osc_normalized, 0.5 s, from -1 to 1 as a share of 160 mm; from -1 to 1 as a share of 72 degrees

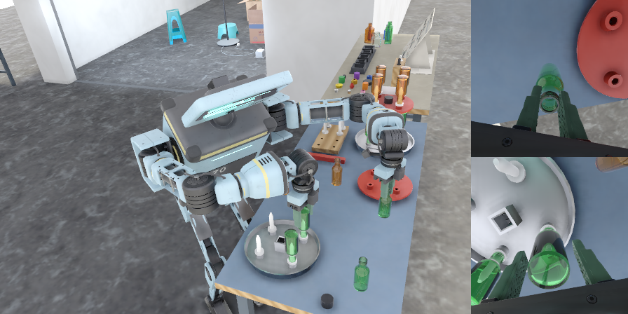R 483 82 118, 0 0 -100, -35 94 0, 60. L 536 395 103, 0 -1 -100, -16 99 -1, 23. Base. Camera 1262 -502 995, -76 36 -54, 49 87 -11

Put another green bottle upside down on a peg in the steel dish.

[0.010, -0.021, 0.412, 0.084, -0.003, -0.020, -0.21, 0.005, -0.071, 0.418, -0.090, 0.003, -0.012, 0.99, 0.000, 0.000, 0.000]
